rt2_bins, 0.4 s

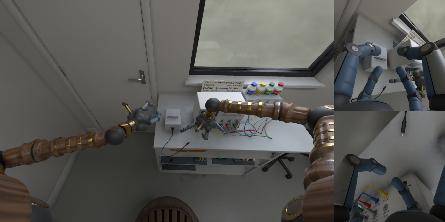R 602 -248 933, 0 1 -100, 100 2 0, 24, tips 0 -22 163, 146 0 158, 0 21 163, -145 0 159. L 626 91 1134, 80 -47 -38, 37 -12 92, 56, tips 0 38 179, 38 0 179, 0 -37 179, -38 0 179. Base. Head 0 50. Camera 114 0 1755, 64 0 -77, 0 -100 0

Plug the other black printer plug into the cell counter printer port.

0 114 150 133 127 127 156 224 128 128 128 128 128 128 128 128 128 128 128 128 128 128 128 128 128 128 182 128 128 128 128 128 128 128 128 128 128 128 128 128 128 128 128 128
